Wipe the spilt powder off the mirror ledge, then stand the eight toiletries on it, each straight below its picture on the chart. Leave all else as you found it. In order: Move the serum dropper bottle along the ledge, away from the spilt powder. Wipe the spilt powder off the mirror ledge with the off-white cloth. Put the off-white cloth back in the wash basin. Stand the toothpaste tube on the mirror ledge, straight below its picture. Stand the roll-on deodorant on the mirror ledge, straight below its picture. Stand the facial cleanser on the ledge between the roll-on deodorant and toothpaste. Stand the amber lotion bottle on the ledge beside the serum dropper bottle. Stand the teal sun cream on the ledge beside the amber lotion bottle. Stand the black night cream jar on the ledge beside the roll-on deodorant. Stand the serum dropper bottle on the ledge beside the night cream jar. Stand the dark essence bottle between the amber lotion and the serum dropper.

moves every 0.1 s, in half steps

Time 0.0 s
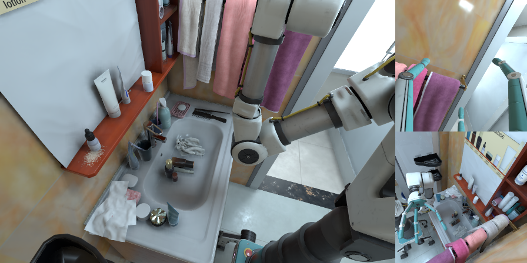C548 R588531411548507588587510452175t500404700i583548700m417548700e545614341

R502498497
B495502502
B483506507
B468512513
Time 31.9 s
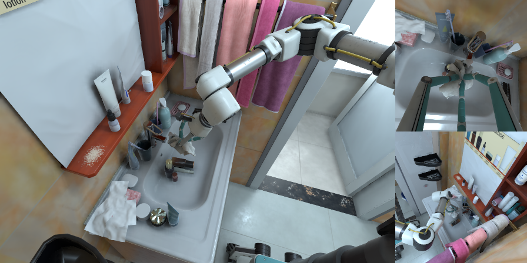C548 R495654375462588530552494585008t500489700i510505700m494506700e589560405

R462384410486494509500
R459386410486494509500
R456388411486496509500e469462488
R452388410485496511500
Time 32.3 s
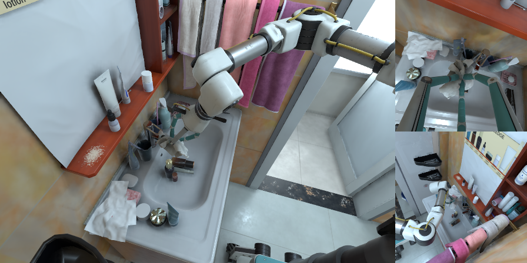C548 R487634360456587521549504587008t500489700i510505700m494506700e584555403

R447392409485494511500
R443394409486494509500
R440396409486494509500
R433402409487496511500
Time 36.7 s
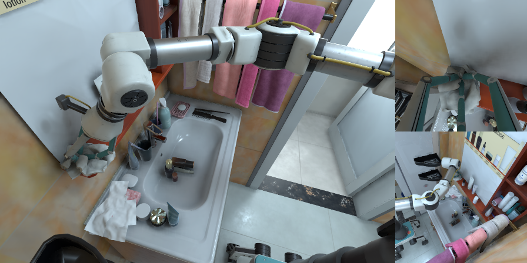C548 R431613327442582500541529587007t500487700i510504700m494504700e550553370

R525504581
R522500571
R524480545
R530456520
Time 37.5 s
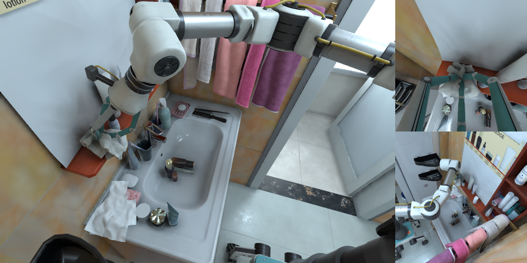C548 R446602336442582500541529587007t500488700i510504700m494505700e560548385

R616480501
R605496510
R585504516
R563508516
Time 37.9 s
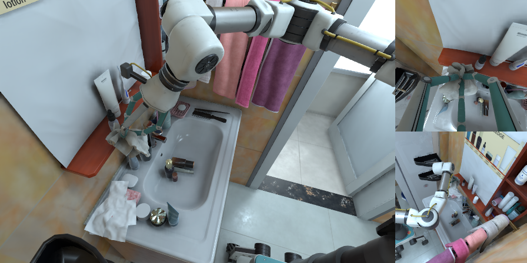C548 R462601338442582500541529587007t500488700i510504700m494505700e570547394

R539506511
R519504504
hold
hold
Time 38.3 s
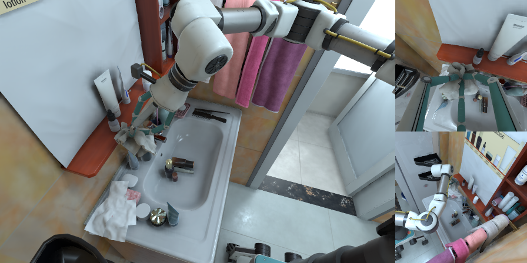C548 R465602339443582500541529587007t500488700i510504700m494505700e574547397

hold
hold
hold
hold
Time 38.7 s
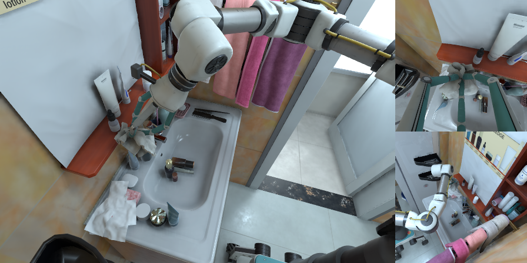C548 R465602339443582500541529587007t500488700i510504700m494505700e574547397

hold
hold
hold
hold
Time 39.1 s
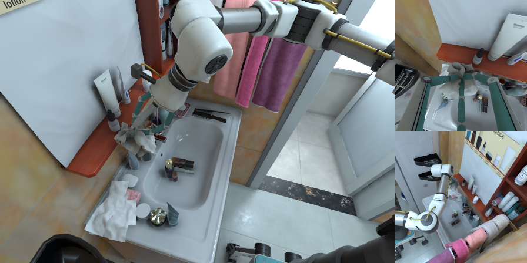C548 R465602339443582500541529587007t500488700i510504700m494505700e574547397

hold
hold
hold
R519516511503500500500
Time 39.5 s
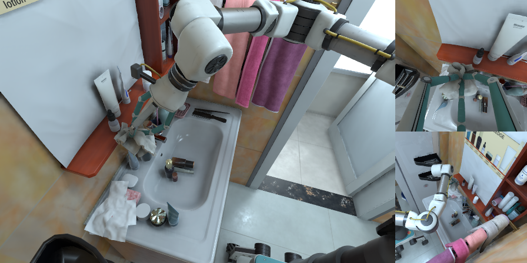C548 R465602339443582500541529587007t500488700i510504700m494505700e574547397

R536538529504500498500
R556566549506502495500
R567584561509504494500
R571596569510504493500
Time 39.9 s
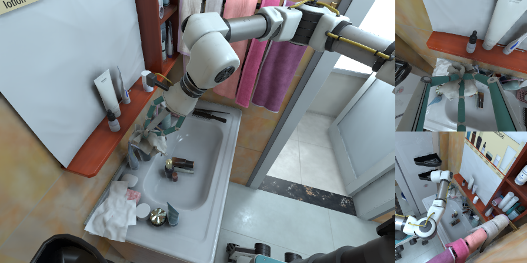C548 R471611346444583503542525587007t500488700i510504700m494505700e580550401

R571600572512504491500
R568602572513504489500
R566604573515504489500e551520525
R563604573517506487500e543520519
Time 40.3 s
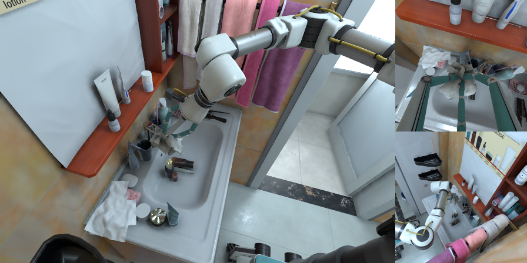C548 R482627358448585510545518587007t500488700i510505700m494505700e589555405

R562606575518506486500
R559608575519506487500
R556608576519506487500
R555610577519506487500
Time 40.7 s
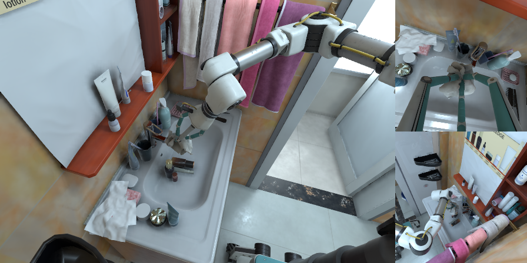C548 R493646372456587520549504587007t500488699i510505700m494505700e594558407

R550608577519506487500
R548610577519506487500
R542610578519508487500
R538612580519508487500e496532492
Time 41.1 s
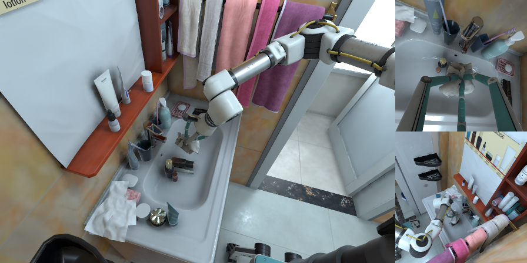C548 R500662383462588529552494585007t500489699i509505700m494505700e596564407

R531612582518506489500
R524614585518506489500
R518612587517504490500
R509612589516504492500
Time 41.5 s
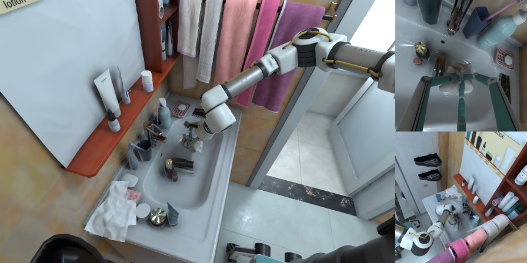C548 R505682399470587540554481582007t500489699i509506700m494506700e594569405

R498608590516504492500
R489598589512504494500
R478584583509502494500
R476564569
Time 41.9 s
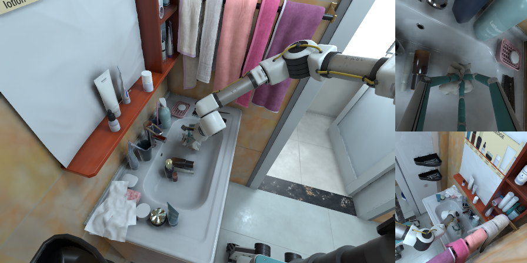C548 R503698414474585545554474580007t500489699i509506700m494506700e589577400

R475550554
R484554533
R489564515502500501500
R498570503
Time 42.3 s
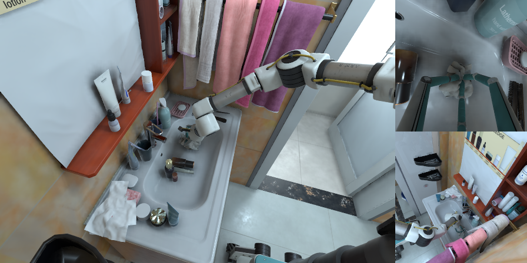C548 R500707420474585546554473580007t500489699i509506700m494506700e585583396

R498564499
R501544498
hold
R502508497
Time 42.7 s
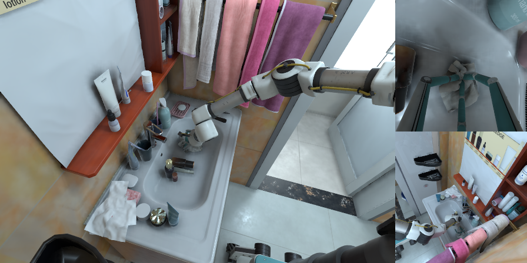C548 R500714420474585546554473580007t500489699i509506700m494506700e582589391

hold
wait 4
R503494500
hold
hold
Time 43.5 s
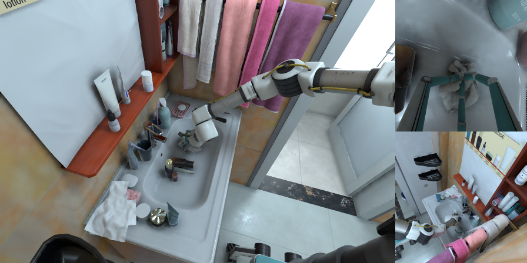C548 R500715420474585546554473580007t500489699i509506700m494506700e582589391

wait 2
R501496496t500513496i483490492m516488492
Rt500502498i495497496m503496496
R502496494t500489500i509505499m489504499
Rt500485501i513507500m484507500
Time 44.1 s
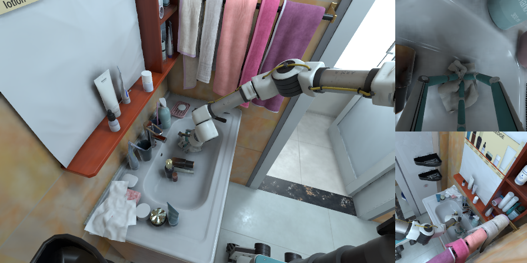C548 R500714420474585546554473580013t500485698i511507699m491506699e582589391

R502494497t500486501i514508501m483508500
Rt500494500i507503500m492504500
R501492498t500499500i502501500m499501500
R502490497t500501500
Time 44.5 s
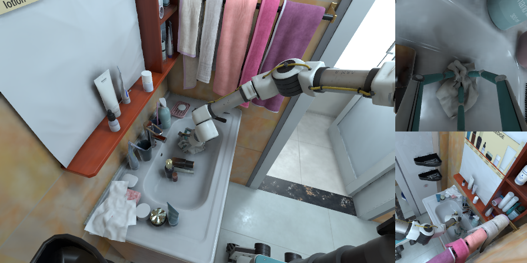C548 R500714420474585546554473580041t500473699i524514699m477513699e582589391

R507472490t500503499i496498499m504498499
R511454481t500508498i490494497m509495497
R515436473e518458533
R518430469t500497501i504502501m496502501
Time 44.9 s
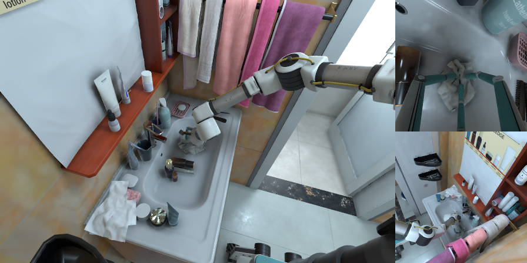C548 R501709418474585546554473580024t500480698i515509697m484509697e584585394

R516432472
R515444476
R510462483m498501501
R507478490
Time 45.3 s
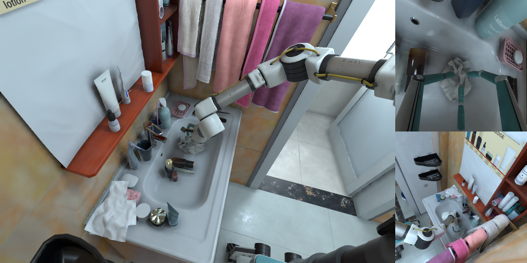C548 R503700414474585546554473580039t500474699i522513699m477513699e587579399

hold
hold
hold
R493468490498506503500t500502500i498499500m503499500
R483438483495510506500t500504500i496498500m505497500
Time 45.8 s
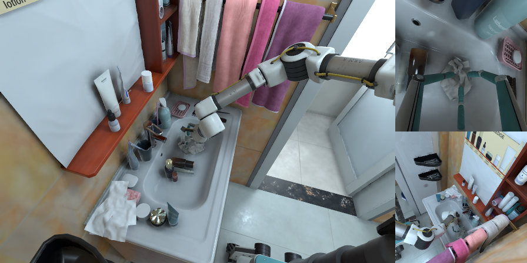C548 R503699414474585546555473579038t500475699i522513699m478513700e588578399

R470400473492518514500t500504500
R465378470490524517500t500499500i501500500m501499500
R460366463487530521500t500504499i495497499m506497498
R459360465483534523500t500502500i499499500m501500500
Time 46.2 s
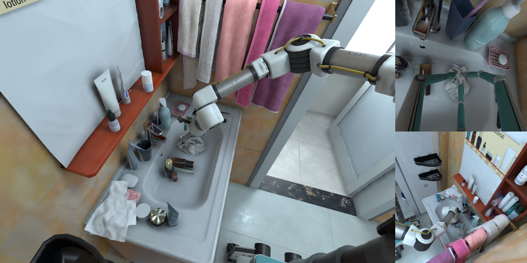C548 R499685410472585545563481575032t500477699i520511699m482511700e589572402

R460362463482536524500t500503499i496498499m504498499
R459364465481538526500t500507498i491495497m510494497e503456512
R462370467481540526500t500501500i499500500m501499500e498458509
R462376467481540526500t500497502i504502502m495503502
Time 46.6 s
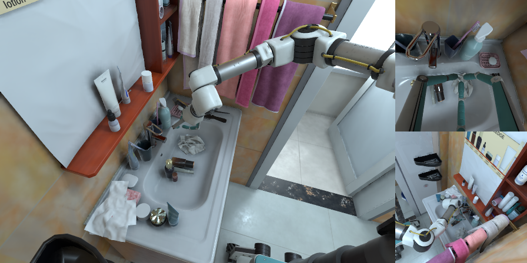C548 R491662404469585542580499560014t500484698i512507697m490506697e590565404

R464380468481540526500
R465384470481540526500
R469388472479540525500
R469390472479540525500
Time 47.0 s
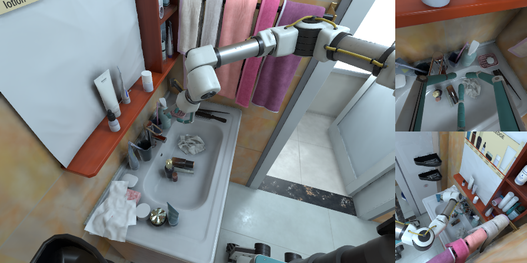C548 R486646400467585541589514543027t500480700i517510699m483510700e589560405

R469392472479538525500
R467392471479538525500
R464392471478538523500
R463392473478540523500
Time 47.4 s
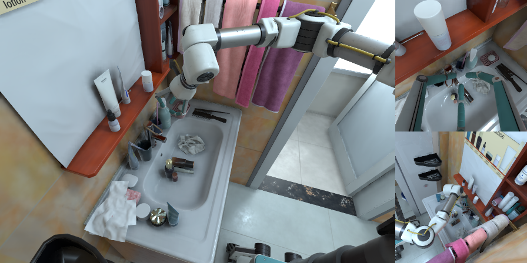C548 R480627396463585538593532519027t500480700i517510699m483510700e587557404

R460392473478540523500
R460392473478540523500
R459390472476540522500e467466484
R454388471476540522500
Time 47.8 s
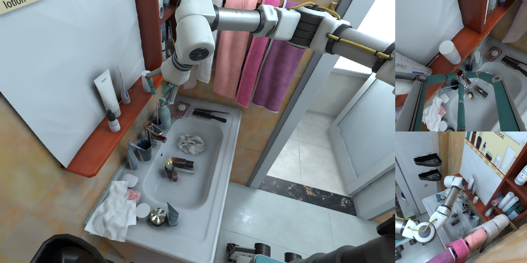C548 R474613392461585536590543497027t500480700i517510699m483510700e583553402

R450386471476540522500
R444384471476538522500
R437384471476538522500
R430386474476538522500
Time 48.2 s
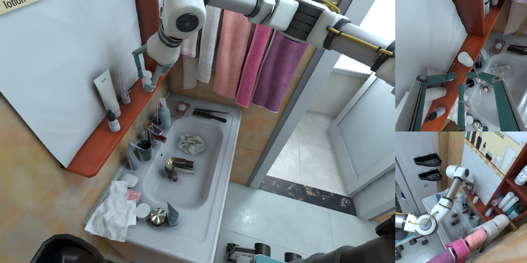C548 R464594388458584533580552469027t500480700i517510699m483510700e575547398

R422396478477536521500
R419410482480530517500
R424436492486520512500
R437462498
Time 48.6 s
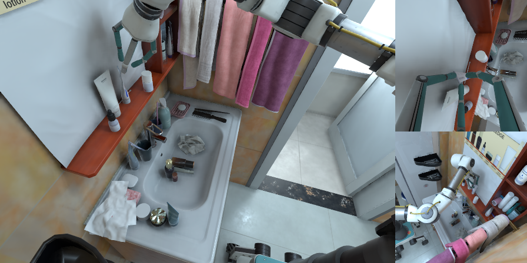C548 R453580385456584531569554452027t500480700i517510699m483510700e566541389

R460480500
R480492500
hold
hold
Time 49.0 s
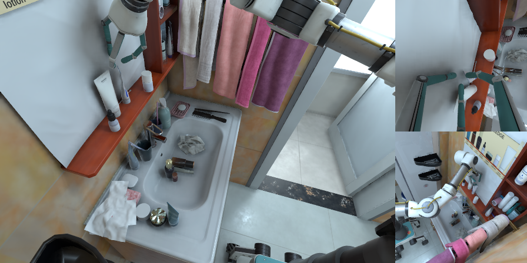C548 R446577386455584531566554449027t500480700i517510699m483510700e562539386

hold
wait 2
R509510494504494498500t500501500i499500500
R514524491506488495500
R514538491510484493500
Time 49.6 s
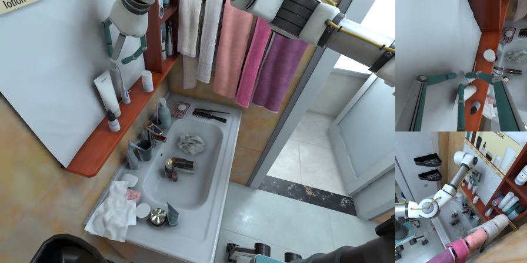C548 R446579386455584531568555451026t500480700i517510699m483510700e563540387

R509546494510482493500
R503550500509484494500
R497550500508488496500
R495548504
